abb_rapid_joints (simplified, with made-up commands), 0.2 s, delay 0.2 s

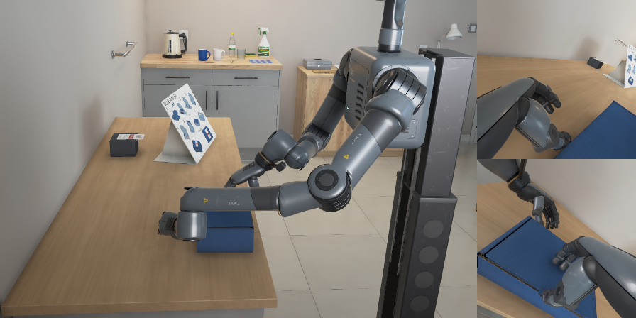R joints 19 20 -64 111 -11 -86 70, 450 32 894, 3 1 -100, 100 2 3, 49, tips 18 17 124, 27 83 125, 6 82 125, -16 83 121. L joints 33 32 -32 62 108 -50 -13, 621 104 858, -27 -77 -57, -94 34 0, 46, tips 17 -15 124, 26 -77 124, 6 -77 125, -15 -78 121. Torso joints 738. Base. Camera 482 1375 1519, -1 -94 -34, -100 0 3
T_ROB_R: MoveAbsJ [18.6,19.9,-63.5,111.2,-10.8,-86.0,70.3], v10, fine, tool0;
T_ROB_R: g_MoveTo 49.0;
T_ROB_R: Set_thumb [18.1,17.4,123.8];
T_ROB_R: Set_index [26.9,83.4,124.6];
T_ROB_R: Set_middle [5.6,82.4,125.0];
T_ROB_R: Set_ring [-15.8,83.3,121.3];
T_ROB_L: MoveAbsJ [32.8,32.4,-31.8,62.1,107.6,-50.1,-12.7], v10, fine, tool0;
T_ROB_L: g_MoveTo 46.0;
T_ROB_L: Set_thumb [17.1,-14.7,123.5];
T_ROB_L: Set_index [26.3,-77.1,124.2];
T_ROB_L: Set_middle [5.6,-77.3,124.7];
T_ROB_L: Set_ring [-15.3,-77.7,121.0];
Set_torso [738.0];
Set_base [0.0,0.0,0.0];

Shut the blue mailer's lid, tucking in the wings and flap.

T_ROB_R: MoveAbsJ [18.6,18.9,-62.3,110.1,-6.9,-87.3,68.8], v30, fine, tool0;
T_ROB_R: g_MoveTo 53.7;
T_ROB_R: Set_thumb [17.3,11.1,123.7];
T_ROB_R: Set_index [26.8,83.7,124.6];
T_ROB_R: Set_middle [5.6,79.6,124.2];
T_ROB_R: Set_ring [-15.8,83.5,121.3];
T_ROB_L: MoveAbsJ [32.8,32.4,-31.8,62.1,107.6,-49.9,-12.6], v10, fine, tool0;
T_ROB_L: g_MoveTo 47.7;
T_ROB_L: Set_thumb [18.1,-13.4,123.5];
T_ROB_L: Set_index [26.1,-77.3,124.2];
T_ROB_L: Set_middle [5.6,-77.6,124.5];
T_ROB_L: Set_ring [-15.8,-77.5,121.0];
Set_base [-0.1,0.0,0.0];
